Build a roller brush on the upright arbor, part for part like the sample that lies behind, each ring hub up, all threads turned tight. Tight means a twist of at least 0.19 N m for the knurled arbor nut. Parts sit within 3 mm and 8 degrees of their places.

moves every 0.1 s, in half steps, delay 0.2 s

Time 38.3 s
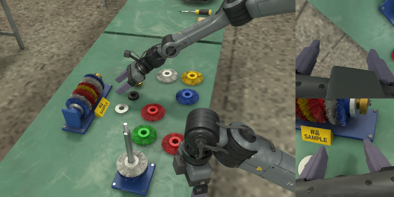C542 R453700489421561493491500600069e573618488 L514668347488599497477500597094e599647320

R553500492500486500500
R549502490500488500500
R538500491498490501500
R521500495
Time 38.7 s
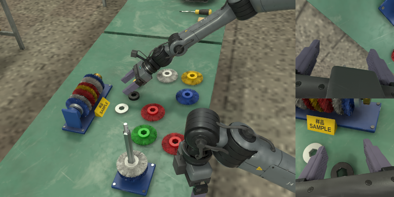C542 R462700488421561488484500599069e579614495 L514668347488599497477500597094e599647320

R506500498500498500500
hold
hold
R503518498500512500500
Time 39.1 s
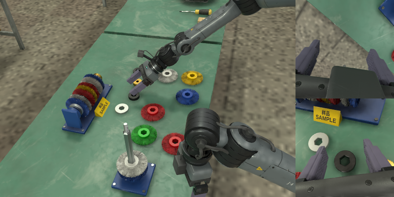C542 R467700487422560484480500598069e582612498 L514668347488599497477500597094e599647320

R507534495500522500500
R506540491500520500500
R504534495500512500472
R500522500500506500500
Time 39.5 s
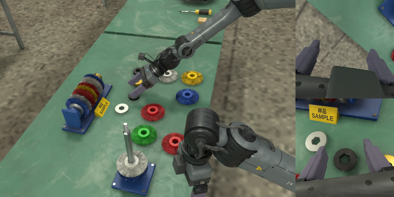C542 R468704486421560490488500599069e582615497 L514668347488599497477500597094e599648320

R499510503
R500504500
hold
R501502497500500500490
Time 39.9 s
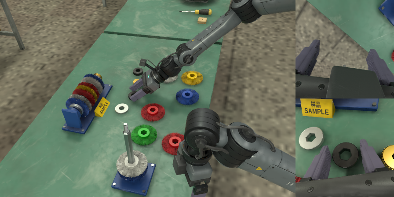C542 R468709486420560495494500600050e582618495 L514668347488599497477500597094e599647320

hold
R502498499
R501478497
R498454494500498500500
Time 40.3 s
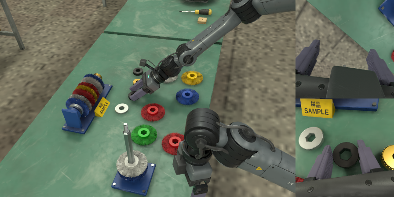C542 R468709485420560495494500600048e582618495 L514668347488599497477500597094e599647320

R499436474500494500500
R500428447500490500500
R502430426500488500500
R503436416500486500500e496466512
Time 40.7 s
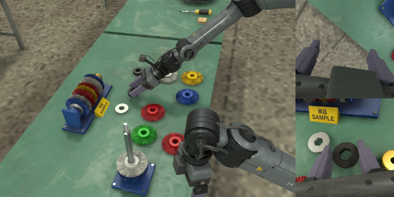C542 R468700483420560493492500600048e583613499 L514668347488599497477500597094e599647320

R503438413500484500500
R501438414500484500500
R503438413500484500500
R503438413500486500500
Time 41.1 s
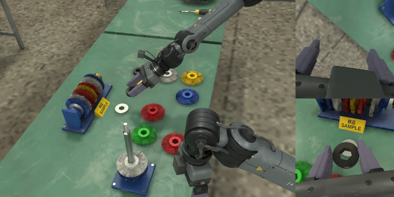C542 R469686465421560486482500598048e584605502 L514668347488599497477500597094e599647320

R503436413500486500500
R503436413500484500500
R501438414499484498500
R501438414497484499500
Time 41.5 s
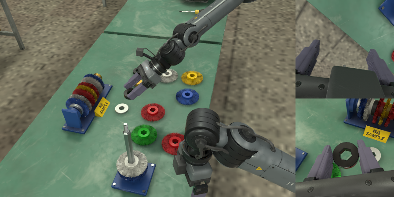C542 R470672446423560477471499596048e582602502 L514668347488599497477500597094e599647320

R503438413498486501500
R505438412500486500500
R503438413500484500500
R503438413500484500500
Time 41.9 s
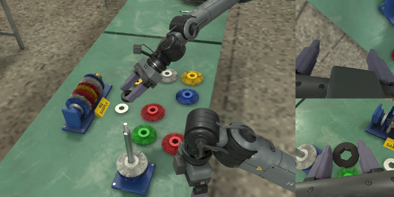C542 R470658427427560468460500592048e577602499 L514668347488599497477500597094e599647320

R505442412500486500500
R505448409500486500500
R503466403500486500500e451504454
R503482403499488498500
